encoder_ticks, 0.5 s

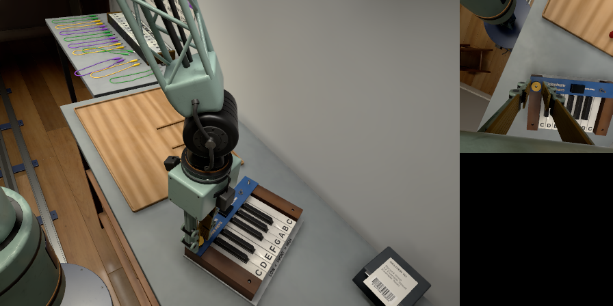R joints 41 20 136 0 24 36, 406 -327 95, 0 0 -100, 98 22 0, 32. Torso joints 25. Base. Camera 142 -604 732, 55 48 -69, 74 -66 13
2515,2280,3595,2047,2316,2463,32,25,0,0,2048

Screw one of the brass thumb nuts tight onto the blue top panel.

2516,2282,3596,2049,2314,1932,32,25,0,0,2048
